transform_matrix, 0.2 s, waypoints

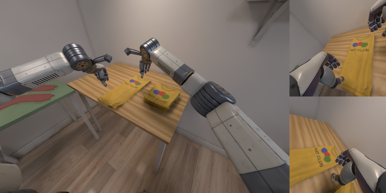R 714 127 155, 6 12 -99, 97 23 9, 38, tips 15 20 124, 21 73 125, 4 74 125, -12 74 122, -28 76 109. L 582 318 156, 14 -7 -99, -95 -30 -12, 38, tips 15 -21 124, 21 -73 125, 4 -73 125, -13 -73 122, -27 -76 110. Base. Head 9 40. Camera 134 13 454, 76 12 -64, 16 -99 0
right matrix: -0.234 0.971 0.059 0.714 0.967 0.225 0.119 0.127 0.102 0.085 -0.991 0.155; gripper: 0.038; thumb: 0.015 0.020 0.124; index: 0.021 0.073 0.125; middle: 0.004 0.074 0.125; ring: -0.012 0.074 0.122; little: -0.028 0.076 0.109
left matrix: 0.293 -0.945 0.143 0.582 -0.950 -0.305 -0.065 0.318 0.105 -0.116 -0.988 0.156; gripper: 0.038; thumb: 0.015 -0.021 0.124; index: 0.021 -0.073 0.125; middle: 0.004 -0.073 0.125; ring: -0.013 -0.073 0.122; little: -0.027 -0.076 0.110
base: 0.000 0.000 0.000
head: 0.160 0.700

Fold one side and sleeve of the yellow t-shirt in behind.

right matrix: -0.165 0.984 0.063 0.712 0.977 0.154 0.149 0.131 0.137 0.086 -0.987 0.152; gripper: 0.039
left matrix: 0.176 -0.976 0.128 0.606 -0.975 -0.191 -0.117 0.321 0.139 -0.104 -0.985 0.153; gripper: 0.037; index: 0.021 -0.074 0.125; middle: 0.004 -0.074 0.125
